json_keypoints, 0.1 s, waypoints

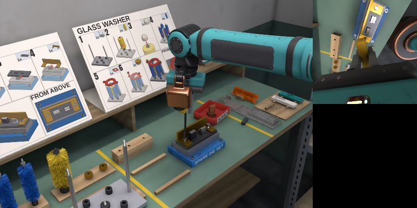R 698 79 194, 1 0 -100, -82 -58 -1, 19. Camera 18 713 749, 69 -53 -50, -62 -78 -4
{"arm": {"points": [697.3, 78.8, 314.0, 714.0, 90.3, 194.1, 682.0, 67.6, 193.9]}}

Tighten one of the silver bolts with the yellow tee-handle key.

{"arm": {"points": [697.7, 78.3, 309.8, 704.1, 87.0, 189.8, 692.3, 70.3, 189.8]}}
